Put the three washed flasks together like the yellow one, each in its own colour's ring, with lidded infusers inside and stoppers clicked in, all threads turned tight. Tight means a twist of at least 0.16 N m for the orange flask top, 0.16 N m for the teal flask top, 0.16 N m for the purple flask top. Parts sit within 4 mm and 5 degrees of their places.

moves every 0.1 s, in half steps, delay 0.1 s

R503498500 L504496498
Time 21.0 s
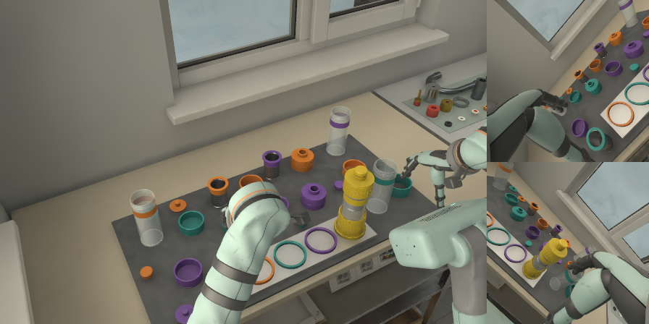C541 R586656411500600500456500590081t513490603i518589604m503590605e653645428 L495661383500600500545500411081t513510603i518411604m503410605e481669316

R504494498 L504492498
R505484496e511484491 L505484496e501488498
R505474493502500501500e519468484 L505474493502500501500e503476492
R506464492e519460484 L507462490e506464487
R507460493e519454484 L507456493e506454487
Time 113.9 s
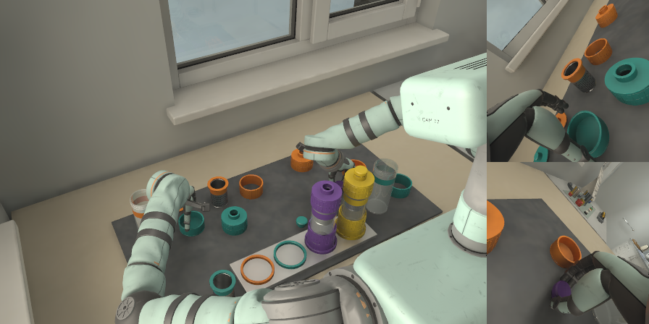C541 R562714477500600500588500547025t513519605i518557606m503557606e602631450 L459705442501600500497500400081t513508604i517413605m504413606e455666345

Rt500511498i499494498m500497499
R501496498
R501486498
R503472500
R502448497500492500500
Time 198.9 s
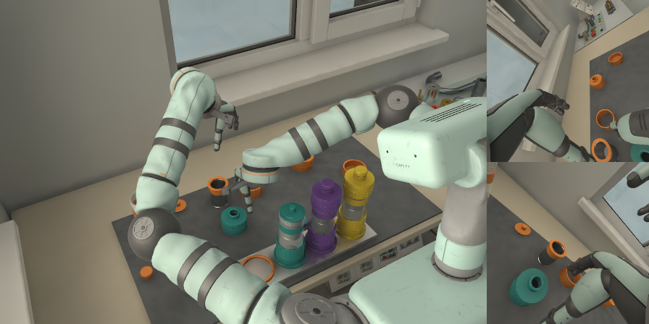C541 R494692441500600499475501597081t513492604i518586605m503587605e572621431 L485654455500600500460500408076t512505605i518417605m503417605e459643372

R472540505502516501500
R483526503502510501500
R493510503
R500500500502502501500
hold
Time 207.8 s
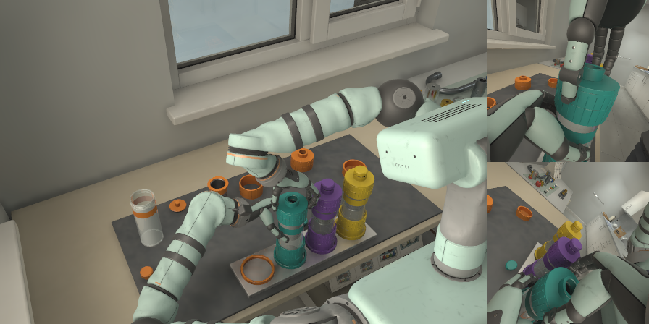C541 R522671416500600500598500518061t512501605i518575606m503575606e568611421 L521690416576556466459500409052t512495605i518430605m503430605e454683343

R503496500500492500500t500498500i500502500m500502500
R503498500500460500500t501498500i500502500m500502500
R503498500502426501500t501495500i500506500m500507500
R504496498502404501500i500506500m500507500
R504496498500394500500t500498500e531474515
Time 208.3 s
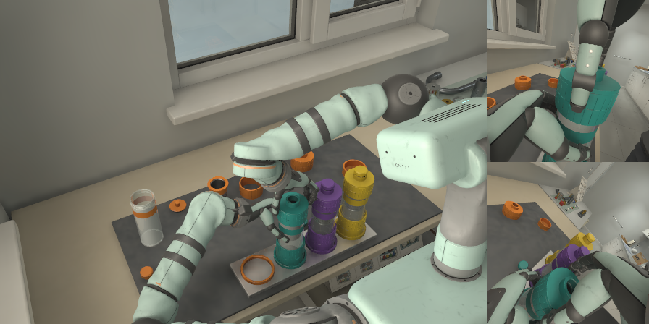C541 R522671416500600500584500554071t513496605i518580606m503580606e570608419 L521690416576556466460500409052t512495605i518430605m503430605e454683343

R504496498500392500500
R503498500500392500500
R503498500500392500500 Lt502483499m500506499
R503496500500394500500
R503496500499394502500e568512563
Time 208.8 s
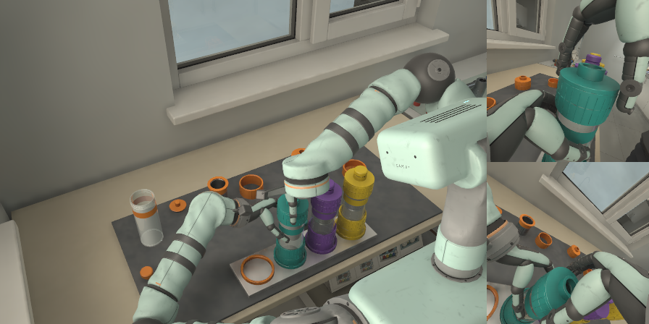C541 R522671416500600501495499600075t513496605i518583606m503583606e581601426 L521690416576556466460500409052t512495605i518430605m503430605e454683343

R503496500497392500500
R504498501498392499500
R503498500500394500500
R503498500499402502500
R503498500497414500500t500502500i500498500m500498500
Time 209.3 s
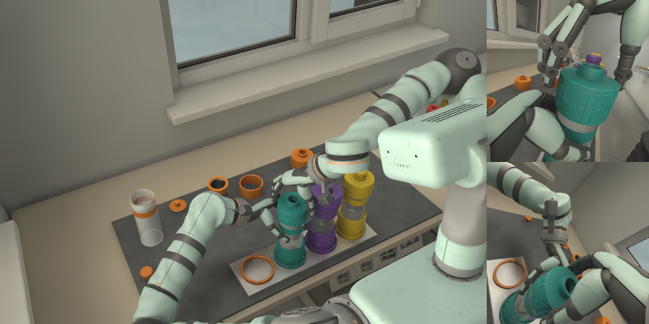C541 R522671415500600501412500547075t513496605i518583606m503583606e601607443 L521690416576556466460500409052t513495605i518430605m503430605e454683343

R502498501497448500500t500505500i500496500m500496500
Ri500496500
R501500498t500504500i500496500m500496500
R501500498t500504500i500496500m500496500
Rt500504500i500496500m500496500
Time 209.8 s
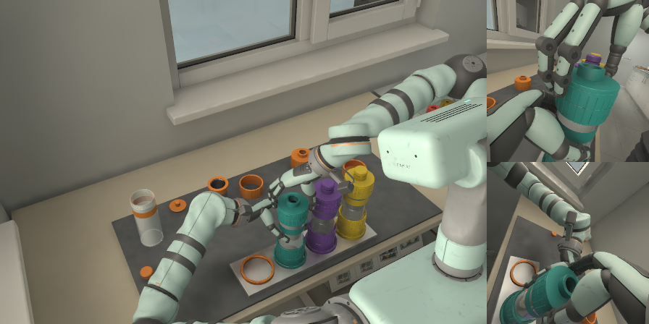C541 R522671416500600500401500517065t513501605i518578606m503579606e609614449 L521690416576556466460500409052t513495605i518430605m503430605e454683343

R503498500500508500500t500499500i500501500m500495500
R503498500500540500500i500502500m500495500
R501496498500574500500t500501500i500501500m500500499
R502496497500594500500t500508500i500495500m500499499
R502496497500606500500t501515500i500491500m500497499
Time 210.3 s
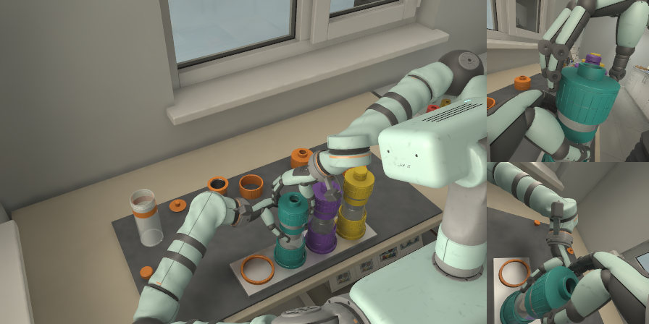C541 R522671416500600499415500553064t512500604i518579605m503575605e604610445 L522690416576556466459500409052t513495605i518430605m503430605e454683343

R501496498503610500500t501517500i500489500m500494500
R500496500503610500500m500493500
R501498498500610500500t502518499i499488500m500492500e424496444
R503498500500610500500
R504496501501610498500i499489500
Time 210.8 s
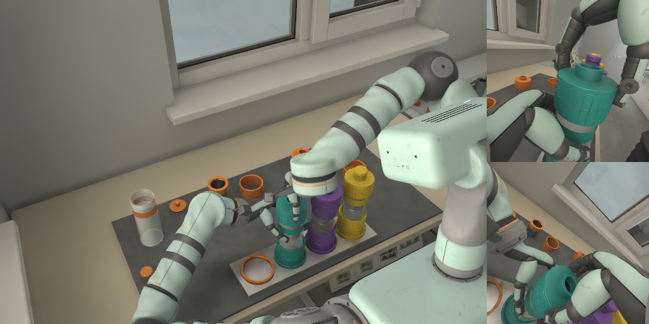C541 R522671416500600499502501600059t512503604i518575605m503574605e584602429 L521690416576556466459500409052t512495605i518430605m503429605e454683343

R504496498501610498500
R502496497502610501500
R501496498502608501500e463536486
R503496500500600500500
R503496500500588500500
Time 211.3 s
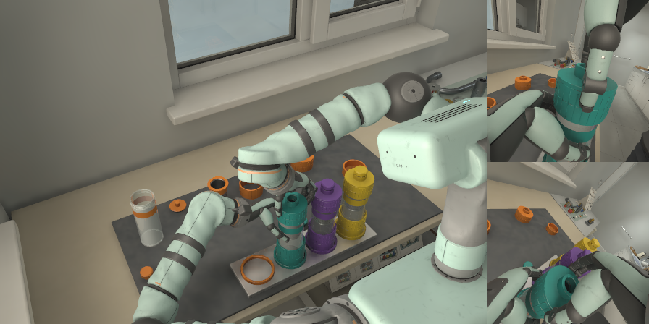C541 R522671416500600501587500549059t512503604i518575605m503573605e570607420 L521690416576556466459500409052t513494605i518430605m503429605e454683343

R503496500500552500500
R504496498499518502500
hold
hold
Rt502514500i500492500m500495499
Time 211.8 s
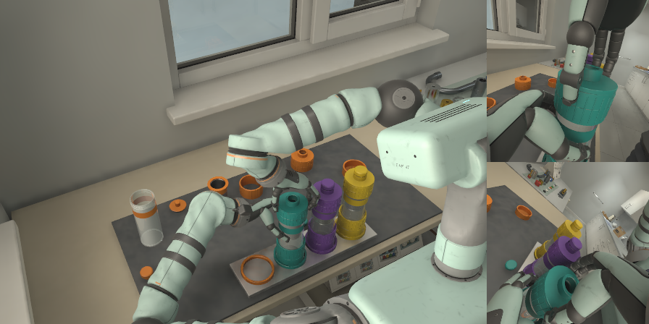C541 R522671415500600500598500518059t512503604i518575605m503574605e568612421 L521690416576556466459500409052t513494605i518430605m503429605e454683343

Rt501505500i500497500m500498500
Rt500499500i500501500m500501500
R503496500500494500500t500499500i500501500m500501500
R503496500500462500500t500498500i500502500m500502500
R504496498500426500500t500498500i500502500m500502500
R506496499500404500500t500495500i500505500m501507500e522472503
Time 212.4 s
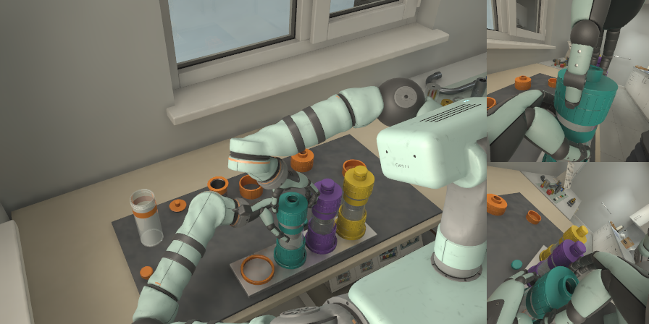C541 R522671416500600500592500538064t512500604i518577605m502576605e568610420 L521690416576556466460500409052t513494605i518430605m503429605e454683343

R506498499499394502500t501494500i500506500m501508500
R503498500499392502500t501496500i500504500
R503496500500392500500m500502500
R503496500502392501500e555488544
R504498498500394500500
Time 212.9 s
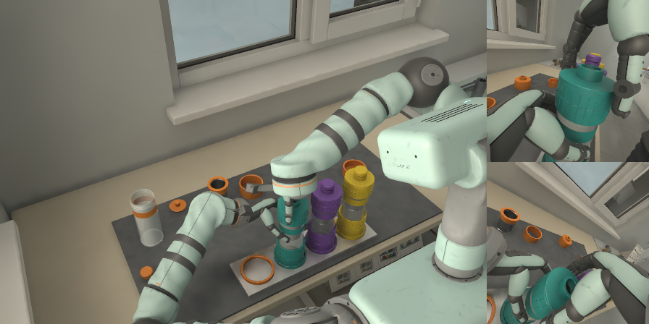C541 R522671416500600500516500599077t512494604i518583605m503584605e578602424 L521690416576556466460500409052t513494605i518430605m503429605e454683343

R503498500500394500500
R503496500499392502500
R503496500497394500500
R503498500498394499500
R504498501500400500500e569556559
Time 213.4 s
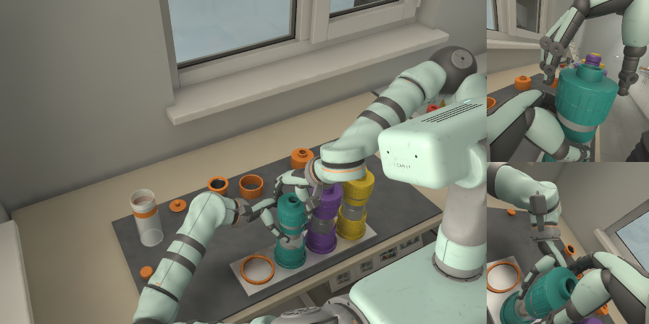C541 R522671415501600500423500564076t513494604i518583605m503584605e597605440 L521690416576556466460500409052t513494605i518430605m503429605e454683343

R503498500499414502500t500504500i500497500m500498500
R502500501497450500500t500506500i500495500m500496500
R502500501497484500500t500506500m500496500
Rt500505500i500496500m500495500 Lt500484499m501507499
Rt500506500i500496500m500495500
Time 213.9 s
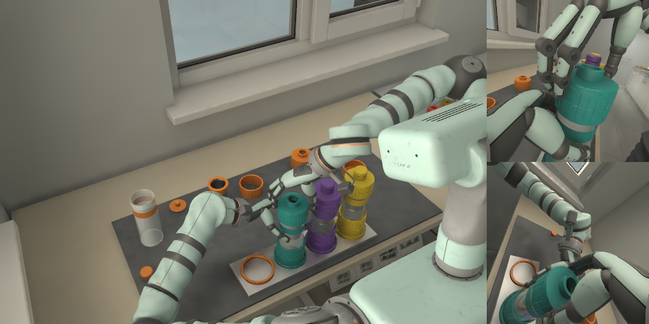C541 R522671416500600500401500516066t513500604i518578605m503580605e609614449 L521690416576556466460500409052t513494605i518430605m503429605e454683343

Rt500506500i500495500m500495500
R503498500500508500500t500501500i500501500m500495500
R503498500500538500500t500507501i500497501m500499500
R501498498500574500500t501518499i500489500m500496499
R501498496500596500500t502529497i499482499m500492499
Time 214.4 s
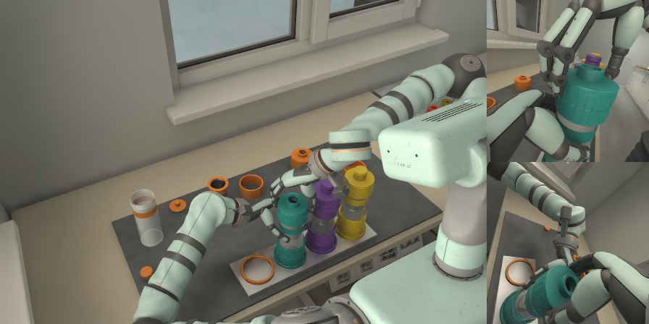C541 R522672416500600500407500536061t512503604i518577606m503576606e607613448 L522690416576556466459500409052t512494605i518430605m504429605e454683343

R500498497500606500500t503530496i499482499m500491499
R500496500502610501500t504530496i499480499m500490499
R501496498503612500500
R503496500503610500500
R503496500502610501500
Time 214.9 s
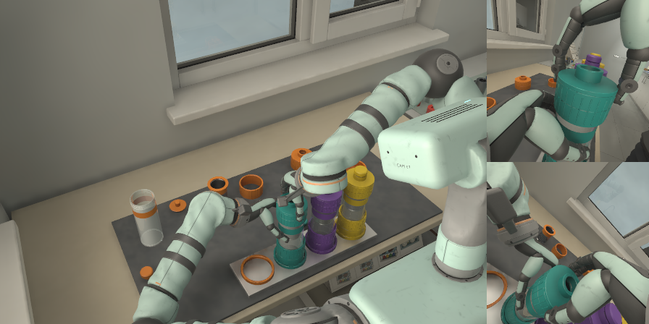C541 R522672416500600499481501598058t512504605i518575606m503575605e587602432 L521690416576556466459500409052t512494605i518430605m504429605e454683343

R503496500502610501500
R503496500500610500500e447524465
R503496500500610500500
R504496501501608498500 Lt502484499m500507499
R504496498503602500500
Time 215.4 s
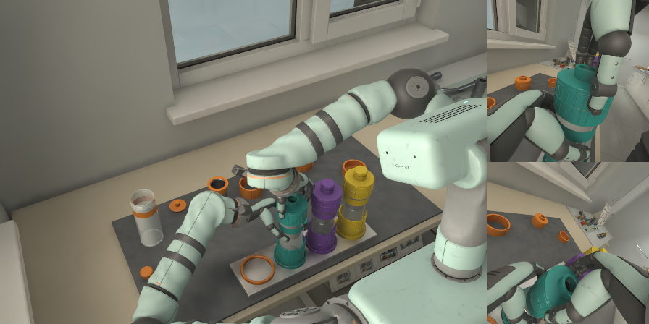C541 R522672416500600499576501565058t512504605i518575606m503574605e572606421 L521690416576556466459500409052t512494605i518430605m504429605e454683343

R504496498502588501500t503523497i499486499m501494499
R503496500500554500500t501508500i500495500m500498500
Rt500499500i500501500m500501500
R504496498t500499500i500501500m500501500
R504496498500494500500t500498500i500502500m500502500e500504503
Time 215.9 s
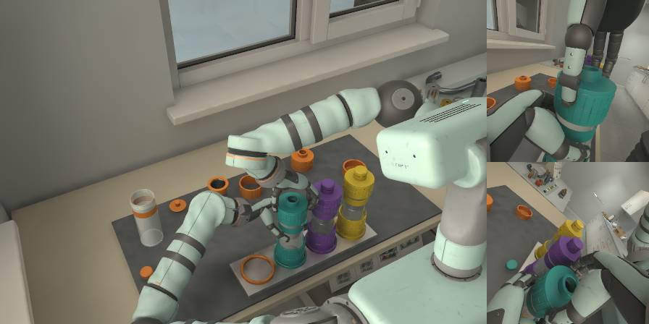C541 R522672416500600500598500518062t511502604i518577605m503576605e568612420 L521690416576556466459500409052t513494605i518429605m503429605e454683343

R504496498499462502500t501498500i500502500m500502500e504490498
R504496501499424502500t501495500i500505500m500506500 Le506508502
R506498499502404501500t501494500i500507500m500507500
R504498498502396501500i500505500e528476512
R503496500500392500500i500501500m501502500
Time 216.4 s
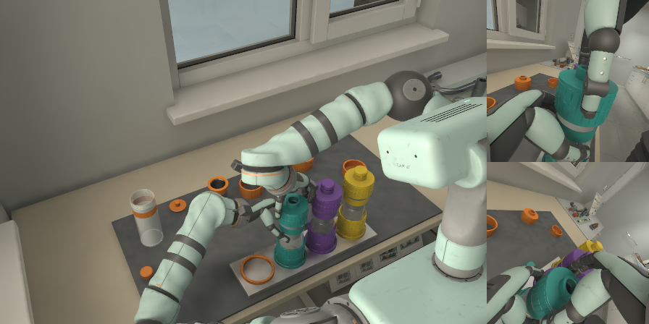C541 R522672416500600500571500570075t512496604i518584605m503583605e571607420 L521690416576556466460500409052t513494605i518429605m503429605e454684343

R503496500500392500500
R503496500500392500500
R504498498500392500500
R503498500500394500500e567512562
R503496500500394500500
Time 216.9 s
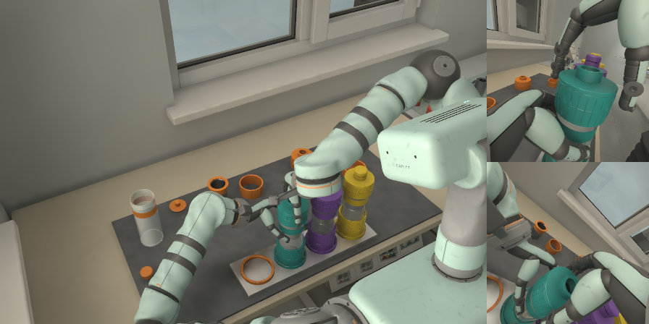C541 R522672416500600500474500597076t513495604i518583606m504584605e585601429 L521690416576556466460500409052t513494605i518429605m503429605e454684343

R503496500499392502500
R503498500497394500500
R504498501498400499500
R502498501499414502500t500503500i500498500m500497500
R500500500499450502500t500505500i500496500m500495500
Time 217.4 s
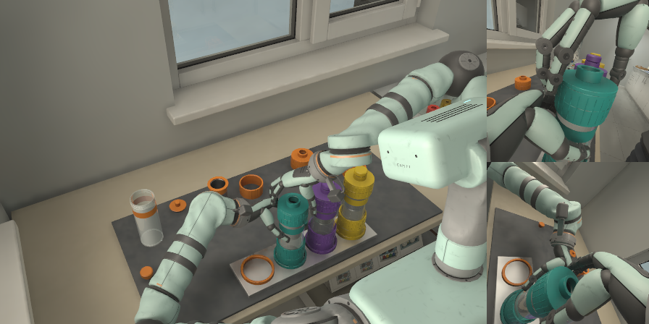C541 R522672415500600501405500531076t513495604i518583606m504584605e605610446 L521690416576556466460500409052t513494605i518429605m503429605e454684343

Rt500505500i500496500m500495500
R500498500498498499500t500505500i500496500m500495500
Rt500505500i500496500m500495500
R503498500t500505500i500496500m500495500
R504498498499508502500t499500500i500501500m500495500
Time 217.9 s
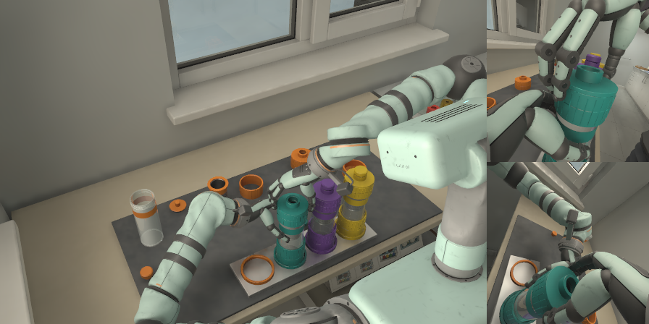C541 R522672416500600500401500516063t513501604i518577606m504576605e608614449 L521690416576556466460500409052t513494605i518429605m503429605e454684343

R504498498500540500500t500506500i500498500m500499500
R503498500500574500500t501518500i499491500m500496499
R501498498500596500500t502528498i499483500m500492499
R500498497500606500500t502529497i499482500m500490499
R501496498500610500500t503529496i500481499m500489499
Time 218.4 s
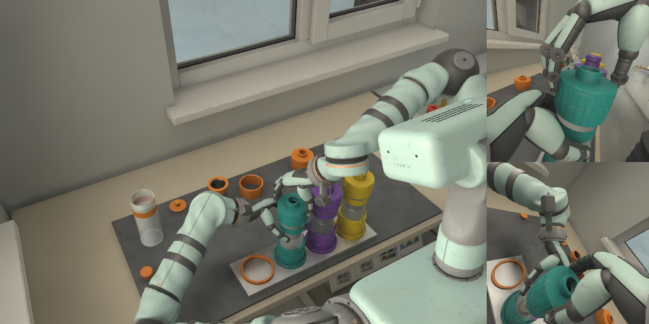C541 R522672416500600499427501568060t512504605i518576606m504576605e600608443 L522690416576556466459500409052t513494605i518429605m503429605e454684343

R503496500503612500500i500482499
R503496500503612500500
R503496500502610501500e431506449
R503496500500610500500
R504498498501608498500
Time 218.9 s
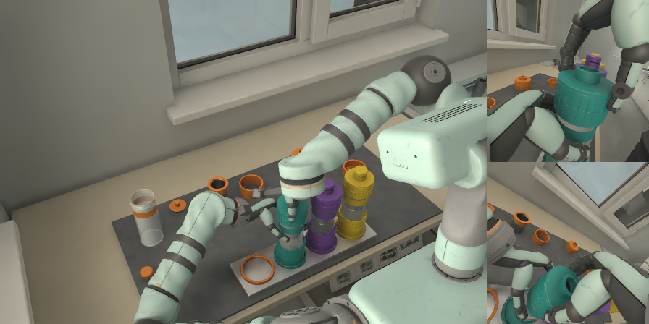C541 R522672416499600500524501597059t513504605i518575606m504575605e580603426 L521690416576556466459500409052t513494605i518429605m503429605e454684343

R504498498501606498500
R503496500502606501500
R503496500502600501500e473540500
R503496500500586500500
R503496500500552500500
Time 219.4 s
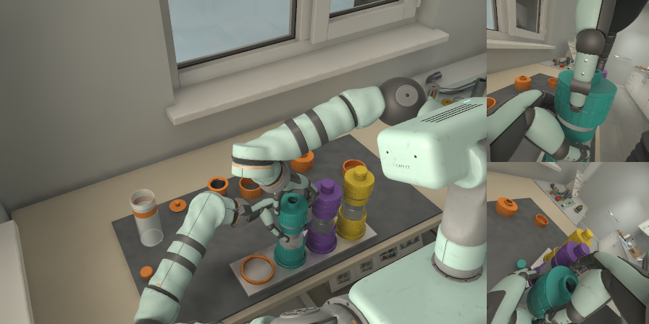C541 R522672416500600500594500533059t513504605i518575606m504575605e569610421 L521690416576556466459500409052t513494605i518429605m503429605e454684343

hold
hold
hold
hold
Rt501515500i500491500m500494500
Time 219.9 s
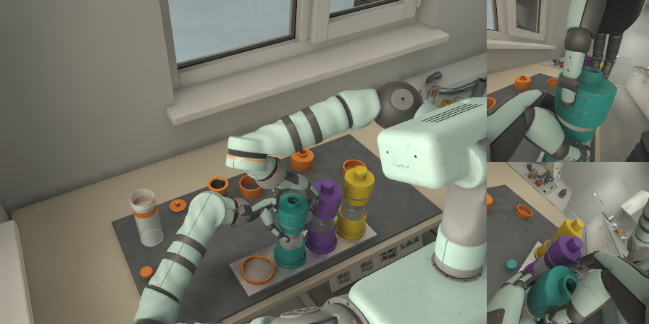C541 R522672415500600500598500519059t513504605i518576606m504575605e568613421 L521690416576556466460500409052t513494605i518429605m503429605e454684343

R504496501t499500500i500499500m500499500
Rt500499500i500501500m500501500
R504496498499494502500t500499500i500502500m500502500
R504496498499462502500t500499500i500502500m500502500
R504496498500426500500t500498500i500503500m500503500
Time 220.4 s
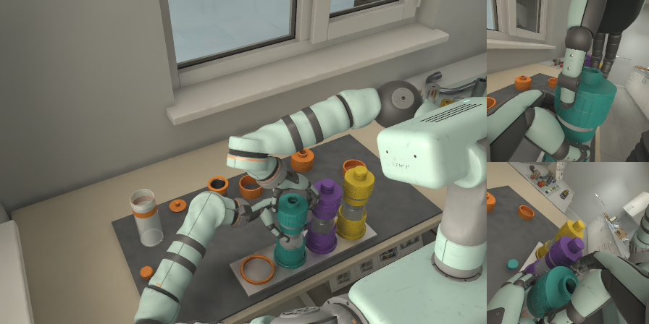C541 R522672416500600500597500525064t512501604i518578606m504577605e568612422 L521690416576556466460500409052t513494605i518429605m503429605e454684343

R504496498502404501500t500492500i500507500m500507500
R503496500502394501500t500494500i500506500m500506500
R503498500500392500500i500502500e537478524
R503498500500394500500
R503496500500394500500t500501500
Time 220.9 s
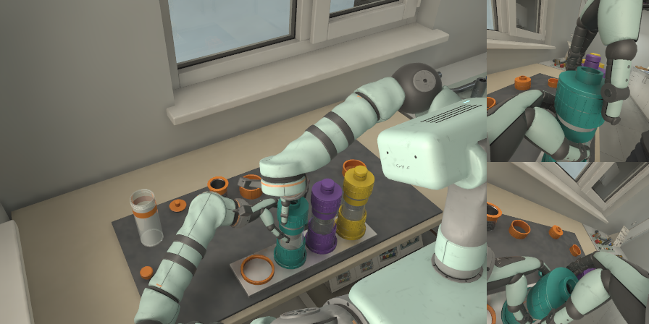C541 R522672416500600500536500593077t512494605i518584606m504584605e575604423 L521690416576556466460500409052t513494605i518429605m503429605e454684343

R504496498500392500500
R504498498500392500500
R504498498500394500500e574526569
R503496500497394500500
R503498502497394500500
